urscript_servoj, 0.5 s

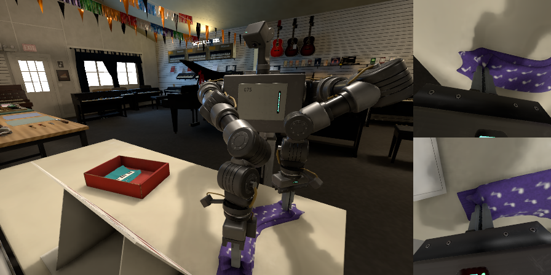R joints 90 -14 -132 28 -59 30 58, 702 -53 823, 15 2 -99, -99 8 -14, 4. L joints 101 10 -121 108 -59 1 37, 459 97 823, 0 0 -100, 51 -86 0, 4. Torso joints 686. Base. Camera 1067 -31 1254, -92 -23 -30, -23 97 -2
servoj([1.5632, -0.2396, -2.3013, 0.4907, -1.0356, 0.5216, 1.0099]) # right
rq_move(247) # right
servoj([1.7595, 0.1754, -2.1082, 1.8935, -1.0335, 0.0255, 0.6440]) # left
rq_move(247) # left
set_torso([0.686])
set_base([0.000, 0.000, 0.0000])

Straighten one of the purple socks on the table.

servoj([1.5478, -0.2639, -2.3482, 0.4403, -1.0230, 0.5726, 1.0103]) # right
rq_move(244) # right
servoj([1.7541, 0.1781, -2.1121, 1.8965, -1.0302, 0.0105, 0.6420]) # left
rq_move(243) # left
set_base([0.000, 0.000, -0.0001])
